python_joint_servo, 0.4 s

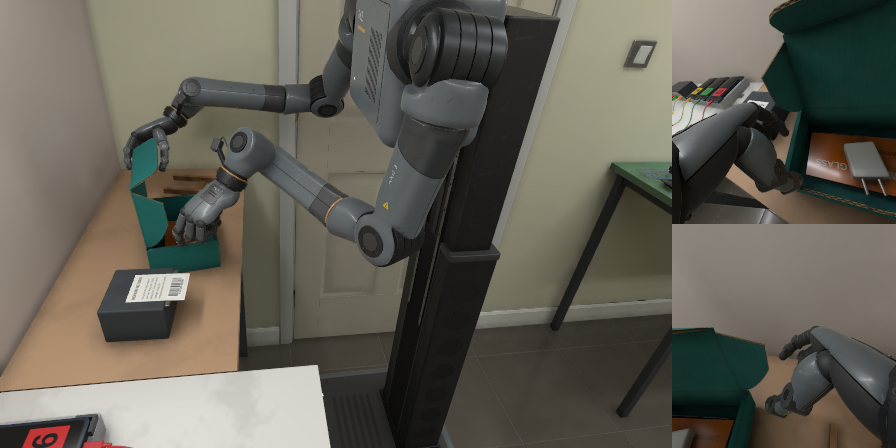R joints 6 35 -1 91 65 -53 14, 599 -319 129, 7 62 -78, 99 -11 0, 39, tips 17 8 124, 27 84 125, 6 44 75, -13 40 67. L joints 5 0 -57 93 -33 -91 106, 450 -44 91, 15 -20 -97, -71 -70 3, 39, tips 16 -8 123, 27 -84 125, 6 -44 75, -13 -40 67. Torso joints 830. Base. Camera 328 766 626, -18 -83 -53, -98 17 6
right.servo_j([0.110, 0.618, -0.022, 1.580, 1.139, -0.917, 0.244])
right.gripper.move(0.039)
right.move_thumb(0.017, 0.008, 0.124)
right.move_index(0.027, 0.084, 0.125)
right.move_middle(0.006, 0.044, 0.075)
right.move_ring(-0.013, 0.040, 0.067)
left.servo_j([0.095, -0.008, -0.988, 1.616, -0.579, -1.588, 1.851])
left.gripper.move(0.039)
left.move_thumb(0.016, -0.008, 0.123)
left.move_index(0.027, -0.084, 0.125)
left.move_middle(0.006, -0.044, 0.075)
left.move_ring(-0.013, -0.040, 0.067)
torso.move(0.830)
base.move(0.000, 0.000, 0.000)

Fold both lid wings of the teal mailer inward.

right.servo_j([0.130, 0.614, -0.028, 1.560, 1.142, -0.914, 0.235])
right.move_thumb(0.016, 0.008, 0.124)
right.move_middle(0.006, 0.043, 0.075)
left.servo_j([0.101, -0.012, -0.977, 1.620, -0.551, -1.598, 1.849])
left.move_index(0.027, -0.083, 0.125)
left.move_middle(0.006, -0.044, 0.074)
